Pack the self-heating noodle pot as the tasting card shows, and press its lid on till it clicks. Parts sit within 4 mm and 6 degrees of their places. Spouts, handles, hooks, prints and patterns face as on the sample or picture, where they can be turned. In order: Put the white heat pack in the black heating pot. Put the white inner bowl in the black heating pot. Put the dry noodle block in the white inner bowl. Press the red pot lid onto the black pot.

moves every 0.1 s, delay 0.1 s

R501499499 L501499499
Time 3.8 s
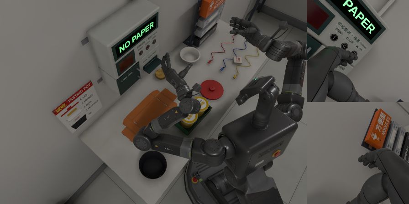C560 R591660444404499530529518594096t515488623i521606624m504606625r487607622l472604602e686696438 L528678407529501596593524472096t515512623i521394624m504394625r487393622l472396602e489743338

R501496498 L501496498
R502489496501500500500e498495499 L502489497e507500509
R503482495e498489498 L503481496501500501500e513497512
R504476496501500501500e500484495 L503476496e515492508
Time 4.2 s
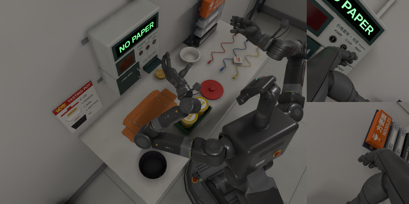C560 R591657443404499529529518594096t515488623i521606624m504606625r487607622l472604602e686695438 L528674406529500596593525472096t515512623i521394624m504394625r487393622l472396602e490742340

R503473497e500481494 L502474497e515488507
R501471499e499479494 L501471499e515485508
R500474500e500480494 L500474500e514486505
R500477500e502481494 L500477501e513487501
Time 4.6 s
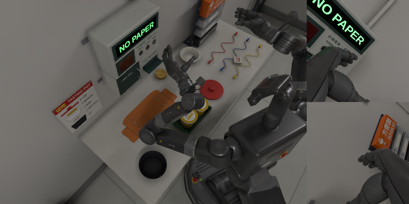C560 R592645442404498530529517594096t515488623i521606624m504606625r487607622l472604602e686687435 L529663405529500596593525472096t515512623i521394624m504394625r487393622l472396602e496736344

R500480500e503481494 L501479500e512488498
R500478500e502480494 L501478499e512487499
R501478500e502481494 L500478500e512487500
R500479500e501481495 L500478501e513487501
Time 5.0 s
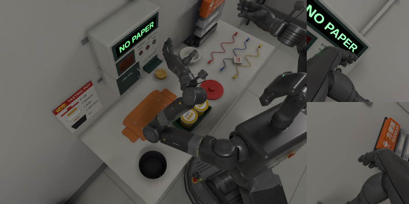C560 R592636442404498530529517594096t515488623i521606624m504606625r487607622l472604602e687678433 L529653405529500596593525472096t515512623i521394624m504394625r487393622l472396602e502730344

R500479501e501481495 L500478501e513486502
R500480501e501482495 L500479500e513487502
R500481501499500500500e500483496 L500481500e514489503
R500482501e500484497 L500483501e516490504
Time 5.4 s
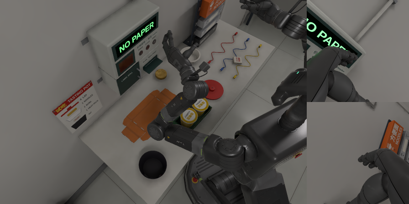C560 R591628443404498530529518594096t515488623i521606624m504606625r487607622l472604602e687670430 L528645406529501596593525472096t515512623i521394624m504394625r487393622l472396602e507724345

R500487501e501487497 L500487501e517494503
R500494501e500494499 L500493501500500499500e516499506
Re498500501 Le511502506
L500500500
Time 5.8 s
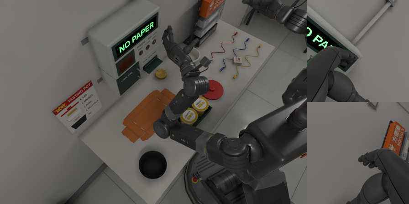C560 R591624443404498530529518594096t515488623i521606624m504606625r487607622l472604602e688665429 L528641407529500596593524472096t515512623i521394624m504394625r487393622l472396602e514722346

R500497499500500500500
hold
hold
B500497500
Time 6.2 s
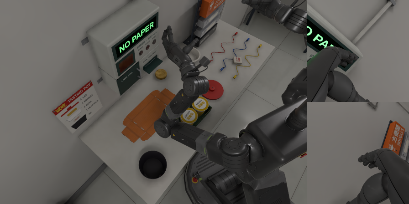C560 R591623444404499530529518594096t515488623i521606624m504606625r487607622l472604602e687665430 L528641407529500596593524472096t515512623i521394624m504394625r487393622l472396602e515722347

B501490499
R503499500 B502479499
B503468499
L508497503499500501500 B504459498
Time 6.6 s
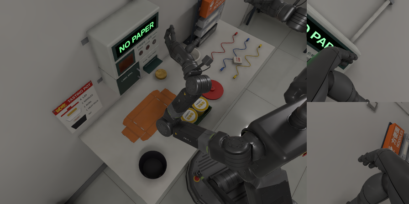C560 R595623446405499530529518594096t515488623i521606624m504606625r487607622l472604602e691665432 L532641409529500596593524472096t515512623i521394624m504394625r487393622l472396602e519722349

B505451497
B505444497
B505440497
B506438497
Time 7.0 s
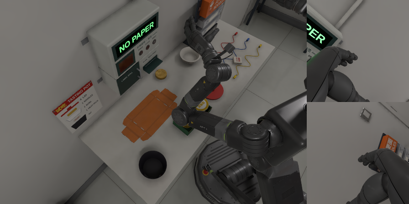C560 R617624459405499530530518594096t515488623i521606624m504606625r487607622l472604602e710666442 L553641423530501596593524471096t515512623i521394624m504394625r487393622l472396602e537722362

B506437497
B505439497
B505444497
B505450497
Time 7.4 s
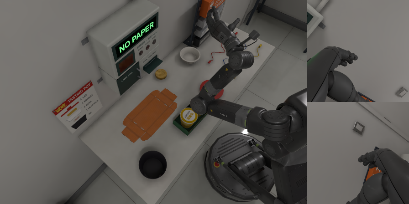C560 R642624474405498531531519593096t515488623i521606624m504606625r487607622l472604602e734665456 L578641438530501595592524470096t515512623i521394624m504394625r487393622l472396602e561722377

B504457497
B503465498
B502476499
B501487500
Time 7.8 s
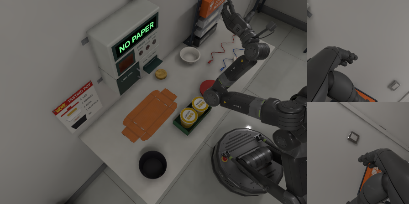C560 R658624483405498532531519593096t515488623i521606624m504606625r487607622l472604602e752665465 L594640448531501595592525470096t515512623i521394624m504394625r487393622l472396602e578722387

hold
hold
hold
L502499500
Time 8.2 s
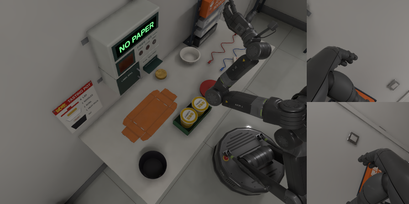C560 R659623483405499532531518593096t515488623i521606624m504606625r487607622l472604602e754665467 L595641448531501595592524470096t515512623i521394624m504394625r487393622l472396602e580722389

hold
hold
hold
hold
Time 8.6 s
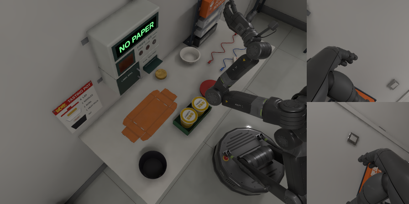C560 R660623484405498532531518593096t515488623i521606624m504606625r487607622l472604602e755665467 L596641449531501595592524469096t515512623i521394624m504394625r487393622l472396602e580722389

hold
Li499500500m500505500r500501500
Li497500500m500529496r500518501l500505503
Li495500500m501554477r501547490l503533506
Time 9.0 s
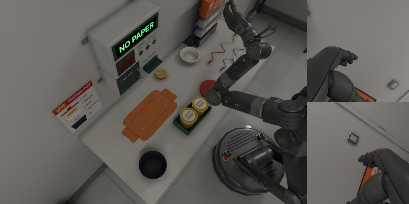C560 R659623484405499532531518593096t515488623i521606624m504606625r487607622l472604602e755665467 L595641449531501595592524470096t515512623i521394624m504397625r487394622l472396602e581722389

Li495500500m502554460r502563461l507560489
Lm502533454r502546449l507559461
Lm501512470r501520456l502532454
Lm500501488r501503479l500507468
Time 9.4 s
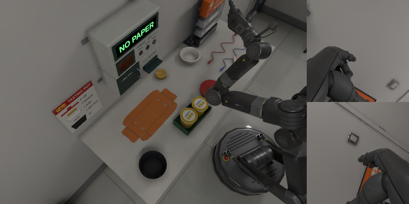C560 R659623484405499532531518593096t515488623i521606624m504606625r487607622l472604602e755665467 L595641449531501595592524470072t515512623i515395624m506455582r489459580l478461582e580722389

Lm500501496l501499490
Lr500500498l501500497
L501499500r500500498l501500498
L504500502499501502500
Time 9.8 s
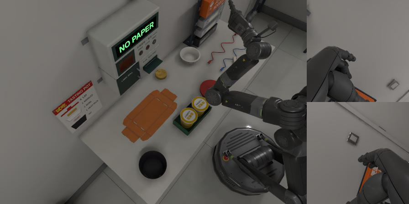C560 R659623484405499532531518593096t515488623i521606624m504606625r487607622l472604602e755665467 L595641449531501595592524470072t515512623i515395624m506457574r490460567l479461562e580722389

L508503505497503505500l500500498
L512505509495504508500
L516507513493505511500e501498503
L520510516492507514500e502498504
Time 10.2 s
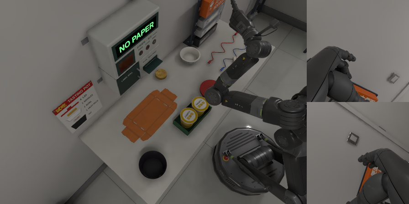C560 R659623484405499532531518593096t515488623i521606624m504606625r487607622l472604602e755665467 L599643452535509593588530464072t515512623i515395624m506457574r490460566l478461560e580721389

L525514519491509517500e502498504
L528518521490511519500e501497503
L531520522490513522500e500496504
L533524522490514524500e500495504
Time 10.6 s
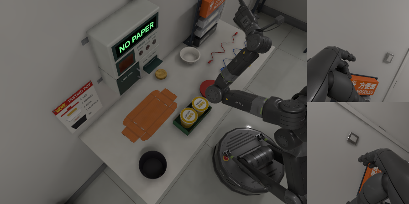C560 R659623484405499532531518593096t515488623i521606624m504606625r487607622l472604602e755665467 L610651461542532585572546447072t515512623i515395624m506457574r490460566l478461560e581720391

L535527521490516526500e501494504
L536531519490518527500e501494504
L537535518491520528500e501494505
L537538517492522529500
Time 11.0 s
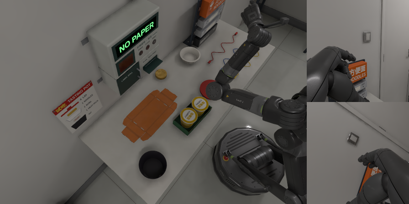C560 R659623484405499532531518593096t515488623i521606624m504606625r487607622l472604602e755665467 L625665469543561567535557426072t515512623i515395624m506457574r490460566l478461560e581718393

L536540514493524529500
L534541511494525528500
L532543509496526527500e501493505
L530544508498527525500e501492504
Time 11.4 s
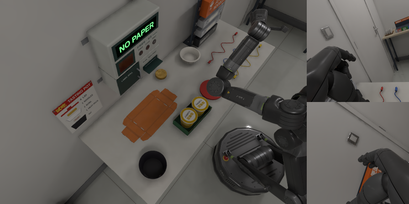C560 R659623484405499532531518593096t515488623i521606624m504606625r487607622l472604602e755665467 L640684475532583546482553417072t515512623i515395624m506457574r490460566l478461560e582715395

L526544506499527523500e501492504
L522544505500527521500e501493505
L519544504501527519500e501493505
L515542503502526517500e501493504
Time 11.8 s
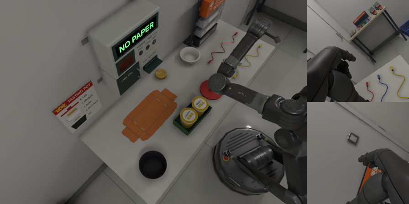C560 R660624484405499532531518593096t515488623i521606624m504606625r487607622l472604602e755665467 L650704477518592535435538434072t515512623i515395624m506457574r490460566l478461560e582711397

L512540503504525515500e501492504
L509539503505523513500e501493504
L505537504505522511500e501493504
L502535505505520509500e501493503
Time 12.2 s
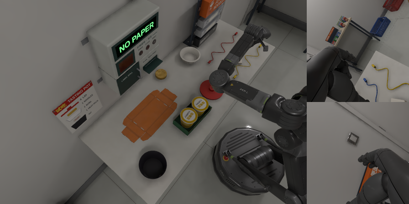C560 R660623484405498532531518593096t515488623i521606624m504606625r487607622l472604602e755665467 L655722479510593535410523464072t515512623i515395624m506457574r490460566l478461560e582708399

L499533505506518508500e501493503
L497531505507516507500e501494503
L495528505507514506500e501495503
L493525506507513506500e501494503
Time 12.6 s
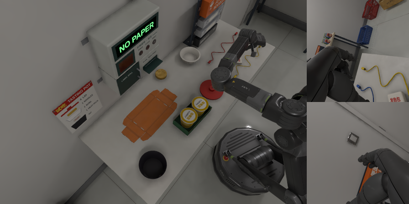C560 R660623484405498532531518593096t515488623i521606624m504606625r487607622l472604602e755665467 L655736482509591540402514490072t515512623i515395624m506457574r490460566l478461560e583705400

L491523506507511506500e501495502
L490520506506509505500e501495502
L490518505506508504500e500496501
L491515504506506503500e500497501
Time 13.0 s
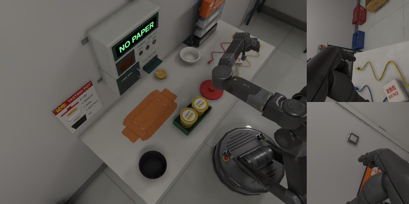C560 R660623484405498532531518593096t515488623i521606624m504606625r487607622l472604602e755665467 L651746486509588547400507506072t515512623i515395624m506457574r490460566l478461560e583703401

L491513504505505503500e500497501
L492509504504504503500e501497502
L494507502503503503500e501498501
L495504501502502502500e501498501
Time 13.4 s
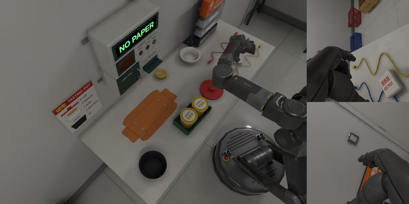C560 R659623484405499532531518593096t515488623i521606624m504606625r487607622l472604602e755665467 L647751488509585553401502514072t515512623i515395624m506457574r490460566l478461560e583702402

L497503500e501500501
Le500500500
L500499499501500500500
hold
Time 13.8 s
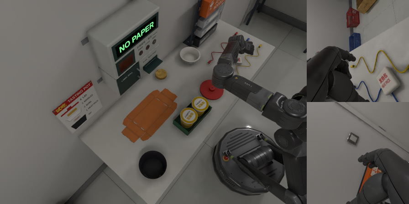C560 R660623484405499532531518593096t515488623i521606624m504606625r487607622l472604602e755665467 L646753489508584553401500515072t515512623i515395624m506457574r490460566l478461560e583701402

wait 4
L500498498
hold
hold
hold
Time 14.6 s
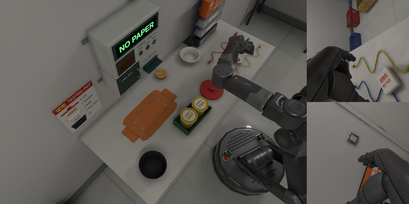C560 R659623484405498532531518593096t515488623i521606624m504606625r487607622l472604602e755665467 L646752488508584554401500515072t515512623i515395624m506457574r490460566l478461560e583701402

L501510502500499500500t500497501i500508502
L502523506500498500500t500492502i500510502
L502535509500497500500t500496501i500508502
L503539510500496500500t500482504i500520502m500500498r500500498l501499498
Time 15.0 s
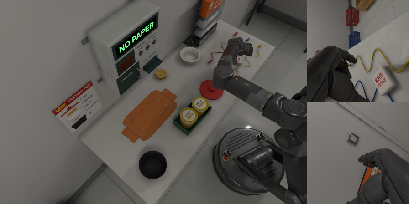C560 R659623484405499532531518593096t515488623i521606624m504606625r487607622l472604602e755665467 L647759490507584554401500513063t515508624i515403626m506457574r490460566l478461560e585704402

L502536507500497500500t500497500i500501500m500499500r500500501l501500500e514519505
L501527503t500491502i500507501r500500499l501500500e511514503
L500519501t500480500i501517499m500500498r500499498l500500498
L500514500t500503499i500495499m500500501r500500501l500500501
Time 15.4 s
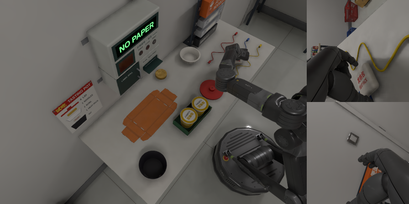C560 R660623484405498532531518593096t515488623i521606624m504606625r487607622l472604602e755665467 L647774493506584554401500510051t515499626i515411627m506456574r490460565l479461559e590712404

L500507499t500499500i500501500m500501500r500500501l500499500
L500504498t501506498i500493498m500500502l500500502
Lt502504497i501492498
Lt502505499i501495499
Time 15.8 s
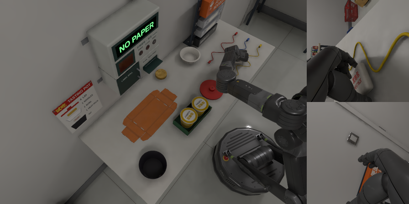C560 R660623484405498532531518593096t515488623i521606624m504606625r487607622l472604602e755665467 L648776493506584554401500510046t513496626i514413626m506457574r490460566l479461559e592715404

Lt502494500i501507500m500500497r500500497l500500498
L499499499t502490501i501513501l501500497
L499496499m500500497r500500497
L499496499i501508500m500500497r500500497l501499497
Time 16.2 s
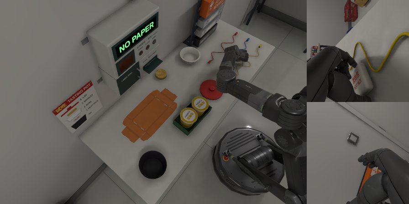C560 R660623484405499532531518593096t515488623i521606624m504606625r487607622l472604602e755665467 L647776494506584554401500510041t514492625i514417626m506456572r490460563l479461558e592715404

Lt501493499i501507499m500500497r500500497
Lt501493499i501507499m500500497l501500498
Lt500492499i501507499m500500497r500500497l500500498
Lt500491499i501509499m500500497l500500498
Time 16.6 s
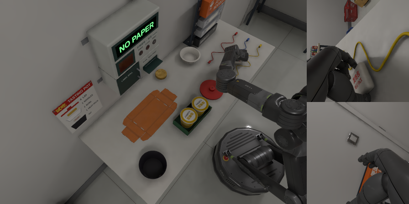C560 R660623484405498532531518593096t515488623i521606624m504606625r487607622l472604602e755665467 L647775494506584554401500510036t515490625i515421626m506456568r490460560l479460555e592714404

Lt500490499m500500497r500499497l500500498
Lm500500497l500499498
hold
Lm500499498r500499499
hold
L500497499r499499499l500499499
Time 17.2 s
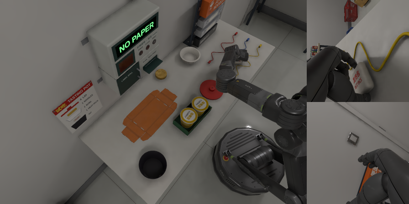C560 R660623484405498532531518593096t515488623i521606624m504606625r487607622l472604602e755665467 L647775494506584554401500510036t515489624i515421625m506456563r490459557l478459552e592714404

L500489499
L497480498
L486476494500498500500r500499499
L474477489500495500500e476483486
